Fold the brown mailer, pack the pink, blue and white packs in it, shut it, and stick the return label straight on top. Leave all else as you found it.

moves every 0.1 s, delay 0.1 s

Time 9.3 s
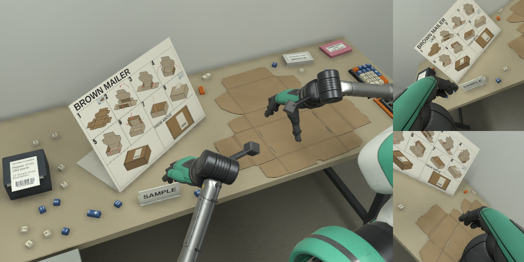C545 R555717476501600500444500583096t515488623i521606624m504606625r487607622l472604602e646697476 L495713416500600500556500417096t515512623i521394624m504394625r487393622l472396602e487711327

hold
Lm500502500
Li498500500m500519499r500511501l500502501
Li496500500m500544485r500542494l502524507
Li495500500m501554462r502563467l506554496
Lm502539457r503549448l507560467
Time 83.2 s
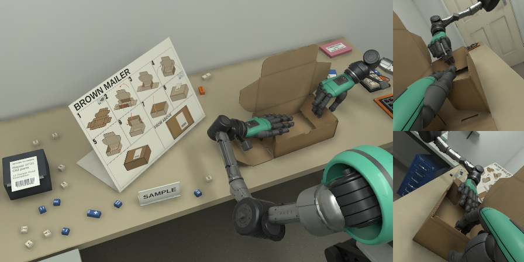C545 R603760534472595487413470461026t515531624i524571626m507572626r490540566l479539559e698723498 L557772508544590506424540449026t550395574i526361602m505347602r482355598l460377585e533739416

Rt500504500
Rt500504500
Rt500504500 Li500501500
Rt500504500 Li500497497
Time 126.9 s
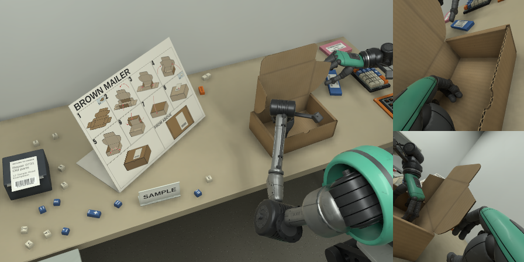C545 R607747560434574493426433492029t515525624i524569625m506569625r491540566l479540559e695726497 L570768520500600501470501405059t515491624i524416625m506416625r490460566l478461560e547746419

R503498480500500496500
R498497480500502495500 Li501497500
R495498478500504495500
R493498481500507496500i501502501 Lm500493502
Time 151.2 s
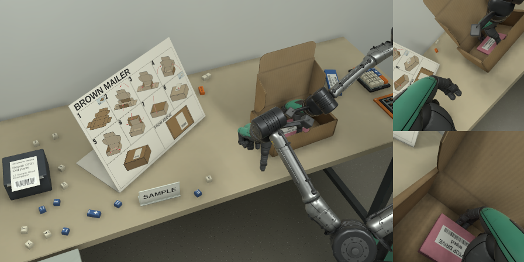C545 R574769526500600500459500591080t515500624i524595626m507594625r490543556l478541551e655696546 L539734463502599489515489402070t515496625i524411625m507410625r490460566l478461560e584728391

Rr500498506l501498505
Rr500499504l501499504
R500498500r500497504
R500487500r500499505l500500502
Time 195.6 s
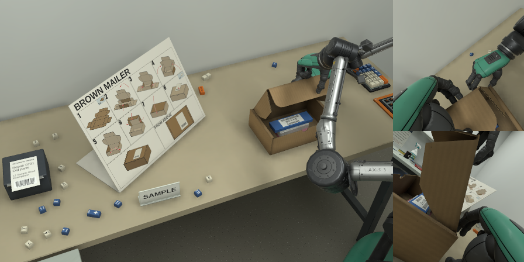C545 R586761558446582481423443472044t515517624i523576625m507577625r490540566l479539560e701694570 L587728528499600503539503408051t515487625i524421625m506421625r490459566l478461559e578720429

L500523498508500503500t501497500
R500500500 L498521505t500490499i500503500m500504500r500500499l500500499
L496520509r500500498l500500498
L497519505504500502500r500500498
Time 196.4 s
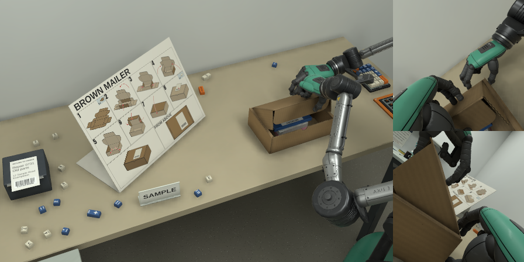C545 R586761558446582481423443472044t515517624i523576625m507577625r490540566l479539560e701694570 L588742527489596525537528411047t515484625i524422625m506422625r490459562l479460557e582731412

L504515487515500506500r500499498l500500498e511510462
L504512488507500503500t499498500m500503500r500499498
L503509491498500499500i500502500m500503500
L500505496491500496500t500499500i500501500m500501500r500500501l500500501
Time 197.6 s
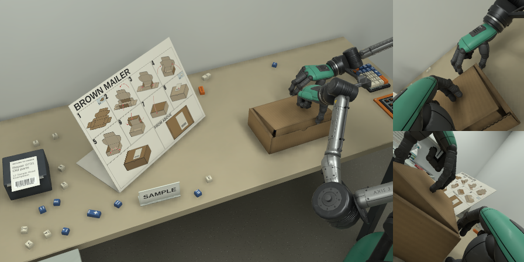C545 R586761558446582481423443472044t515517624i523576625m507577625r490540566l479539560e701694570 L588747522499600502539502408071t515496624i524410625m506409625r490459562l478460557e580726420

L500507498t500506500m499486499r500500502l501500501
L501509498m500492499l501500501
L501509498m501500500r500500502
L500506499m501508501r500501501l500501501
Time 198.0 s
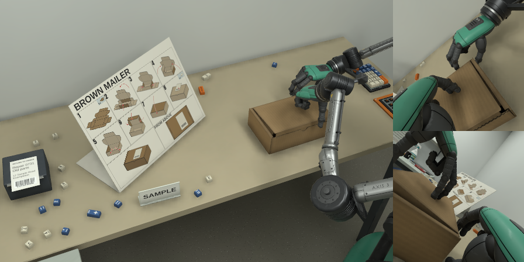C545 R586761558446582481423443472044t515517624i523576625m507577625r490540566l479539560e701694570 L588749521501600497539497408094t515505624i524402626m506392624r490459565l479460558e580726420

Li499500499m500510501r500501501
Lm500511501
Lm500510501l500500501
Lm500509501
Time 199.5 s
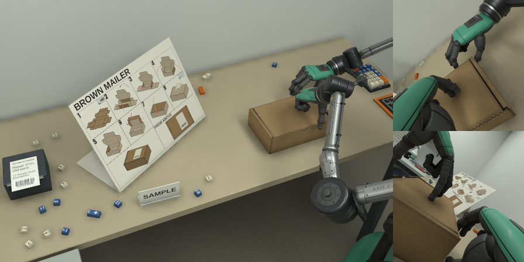C545 R586760559446582481422443473039t515520624i524573625m507574625r490540566l479539560e702693570 L588749520501600497539496408079t515501624i523405626m506408626r490460566l478461560e580726420

R517474514500511493500t500504500i500496500m500495500 L487460491t500488500i501510500m500512500
R528470508501520488500t500505499i499497499m500497499 L476469486t500488500i500510500m500512500
R532466504501524486500t501518496i499491498m499492498r500500497l500500498 L470474484t500489500i500510500m500512500
R532466504501524485500t500502500i500499500m500499500r500500499l501500500 L469475484t500490500i500511500m500511500
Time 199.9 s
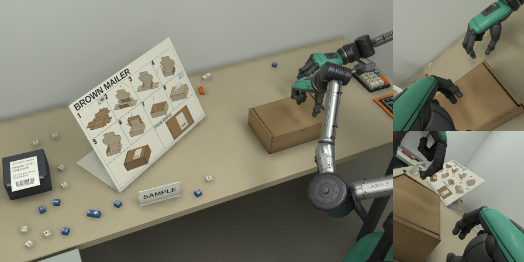C545 R594751564453588492413452488028t515525624i523569625m506569625r490540566l479539560e710684571 L581736517501600496539496408053t515487624i524417626m506421626r490460566l478461560e577722419

R532468506500525484500t501510498i500495499m500494499r500500498l500500499e523453490 L468476484t500491500i500512500m500506500
R530471507501524485500t499491502i501504501m500503501r500500502l500500501e522468490 L470479485t500498499i500503499m500503499
R521482503500515489500e514485494 L482486491t501482496i499509498m500510497r500500498l501500498
Re502492497 L493495497500500500500t500498500i500502500m500501500r499500500l501500500
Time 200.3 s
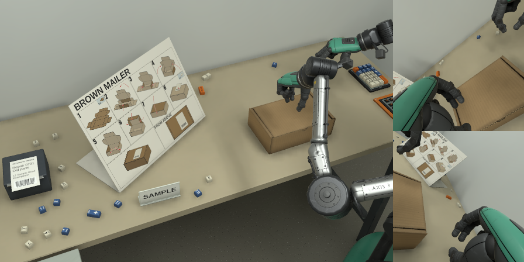C545 R608738566472596506406471520025t515527624i524568625m506567625r490540566l478539559e723668567 L569727510502600496539496408029t516475623i523429625m506432624r490460565l479461559e574716414

Lt500491498i500506499m500505499r500500499l500500499
Lt499506502i501499501m500496501r500500501l500500501
Rm500501500
hold
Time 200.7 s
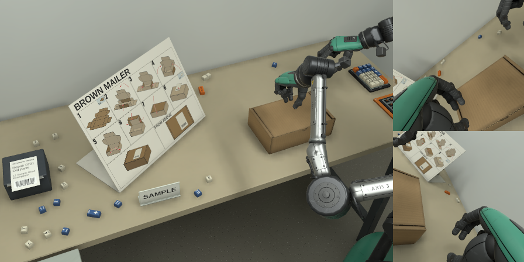C545 R608737567473596506406472521030t515524624i524569625m506569625r490540566l478539560e722666567 L568726510501600496539496408027t515474624i524432625m506432625r490460566l479461559e573716414

R501499499 L502500499i500499500
L502500499
hold
hold
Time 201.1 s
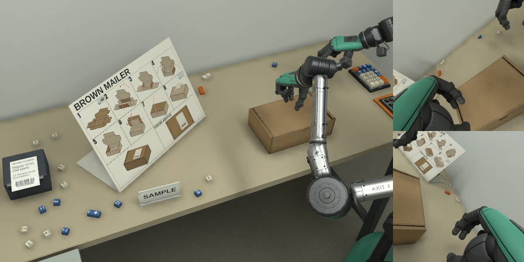C545 R608737567473596506406472521030t514524624i524569625m506570625r490540566l478539560e723666567 L569726510501600496539496408030t515476625i524431625m506431625r490460566l479461560e573716414

R501500499
B502504499
B505511498
B509519496
B513526495
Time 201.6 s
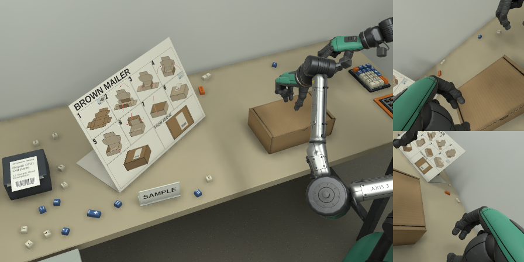C545 R607737566473596506406472521030t514524624i524569625m506570625r490540566l478539560e720666565 L567726509501600496539496408030t515476625i524431625m506431625r490460566l479461560e569716412

B516534494
B519541492
B523547490
B526552490
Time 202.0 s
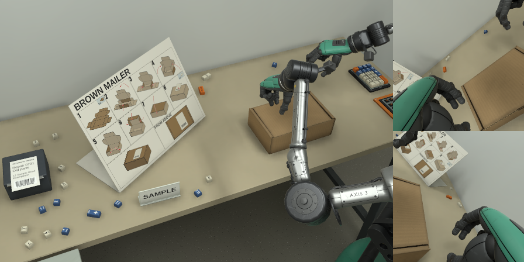C545 R594737560473596507407472523030t514524624i524569625m506570625r490540566l478539560e706666556 L553726504501600496537496407030t515476625i524431625m506431625r490460566l479461560e552716407

R498500500 B528557489
B529561488
B531563487
B532565487
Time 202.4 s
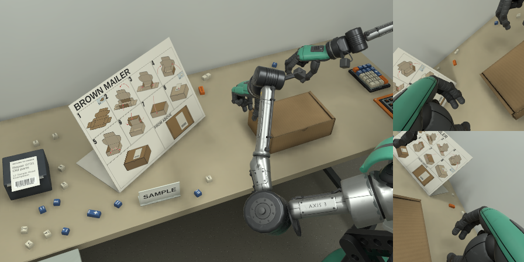C545 R573737551473596507408472526030t514524624i524569625m506570625r490540566l478539560e685666544 L530727497501600496534496406030t515476625i524431625m506431625r490460566l479461560e526716400

B533567487
B533567487
B532565487
B531563488
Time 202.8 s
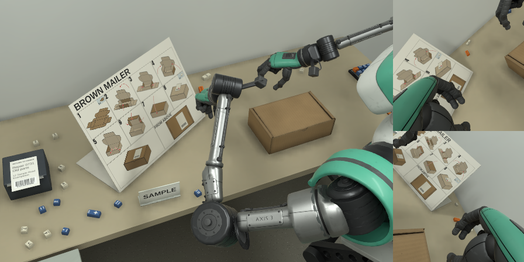C545 R549737542474596509409472530030t514524624i524569625m506570625r490540566l478539560e661666531 L504727490501600496530496405030t515476625i524431625m506431625r490460566l479461560e497716393

B529561488
B527557489
B525551490
B523546491
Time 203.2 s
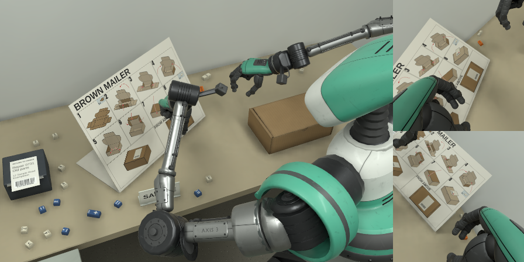C545 R528737535474596510410473533030t514524624i524569625m506570625r490540566l478539560e639666520 L481727484501600496527496404030t515476625i524431625m506431625r490460566l479461560e471716388

B519540492
B516533494
B512525495
B509518496
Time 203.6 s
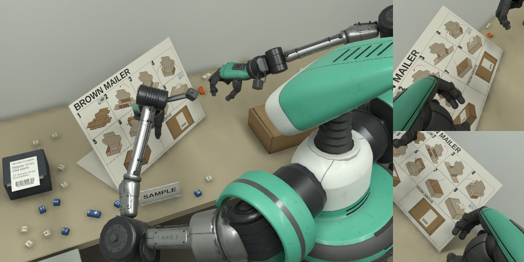C545 R514737531475596510410473534030t515524624i524569625m506570625r490540566l478539560e627666514 L466727481501600496525496403030t515476625i524431625m506431625r490460566l479461560e456716385

L503499501 B504510498
hold
hold
hold
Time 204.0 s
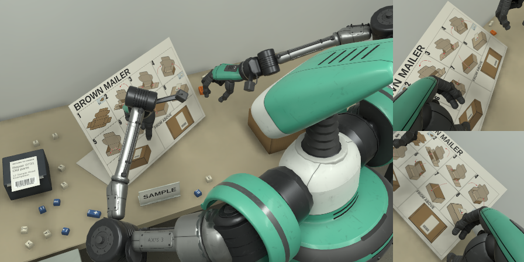C545 R511737530475596510410473535030t515524624i524569625m506570625r490540566l478539560e624666513 L463727480501600496524496403030t515476625i524431625m506431625r490460566l479461560e453716385

hold
hold
L480502490503499501500t500497500i500503500m500502500
L462503480505499502500t501494499
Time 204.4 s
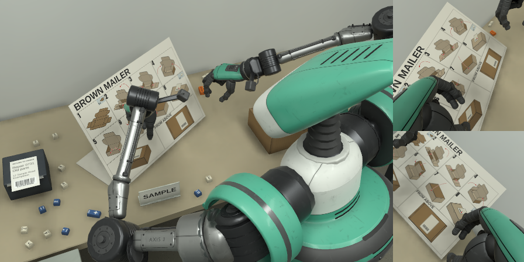C545 R511737530474596510410472535030t515524624i524569625m506570625r490540566l478539560e624666513 L463727480501600497524497403030t515476625i524431625m506431625r490460566l479461560e453716382

L452504474506499502500t501484496i499507498m500506498r500500498l500500498
L452504474507499502500t500497500i500502500m500501500r500499500l501500500
L452505474507499501500t499504501i500499500r500500501
L453504475506499502500r500500501l500500501
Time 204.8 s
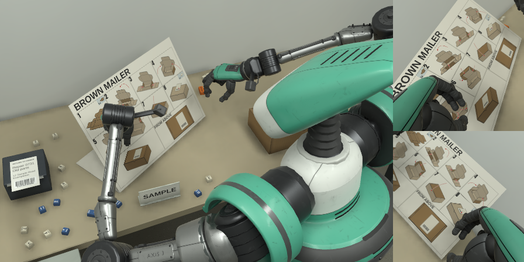C545 R511737530474596510410472535030t515524624i524569625m506570625r490540566l478539560e624666513 L444728470498600506526506404017t515467623i524436625m506435624r490459565l479461559e452716365

L453504475506498502500
L453504475506498502500
L452505475506499502500
L453505475506499502500
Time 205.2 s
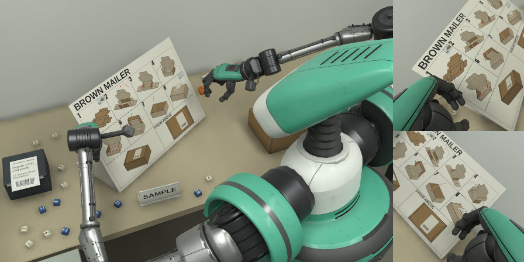C545 R511737530474596510410472535030t515524624i524569625m506570625r490540566l478539560e624666513 L424730460496599514527515405023t514472624i524434625m506434625r490460566l479461560e454714352

L453505475506498502500
L453504476507498502500
L453504476507499502500
L453505475506499502500e501498494
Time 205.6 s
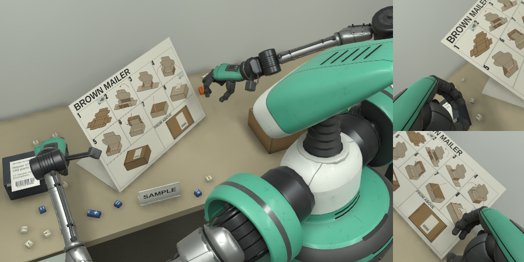C545 R511737530474596510410472535030t515524624i524569625m506570625r490540566l478539560e624666513 L404732450493597523529524407023t514472624i524434625m506434625r490460566l479461560e455712346

L453505475506498502500
L453505475506498502500
L454505476506499502500
L457505477506499502500
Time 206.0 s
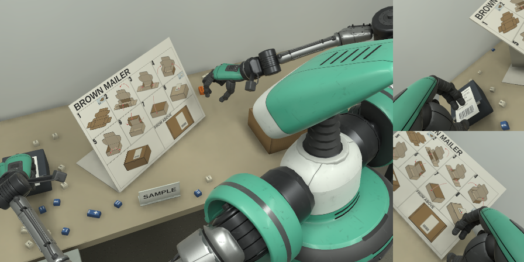C545 R511737530474596510410472535030t515524624i524569625m506570625r490540566l478539560e625666513 L385735440490594531530533410023t514472624i524434625m506434625r490460566l479461560e455713348

L473503485
L490501494
L499499500
hold
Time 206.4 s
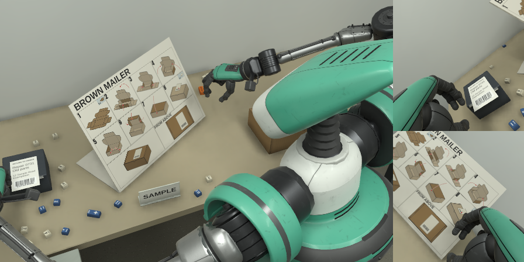C545 R511737530474596510410472535030t515524624i524569625m506570625r490540566l478539560e624666513 L375736435489593535530537412023t514472624i524434625m506434625r490460566l479461560e454714351

L502501501502500501500
L505508504508500503500
L510514508515500505500
L513519510518500506500
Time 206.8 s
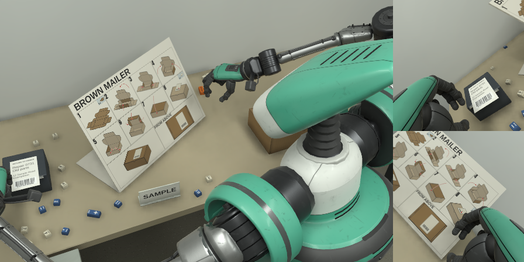C545 R511737530474596510410472535030t515524624i524569625m506570625r490540566l478539560e624666513 L376738436486590542529544415023t514472624i524434625m506434625r490460566l479461560e457719349

L513520510519500507500
L509522509519499507500
L505523508519499506500
L502524507519500506500
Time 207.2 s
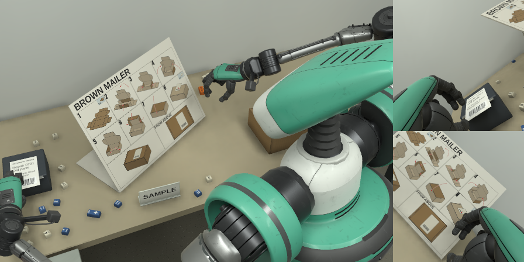C545 R511737530474596510410472535030t515524624i524569625m506570625r490540566l478539560e624666513 L380745441477573564523568431023t514472624i524434625m506434625r490460566l479461560e467734352

L499524508518500506500
L496520515511500504500
L494514522504500501500
L493506523
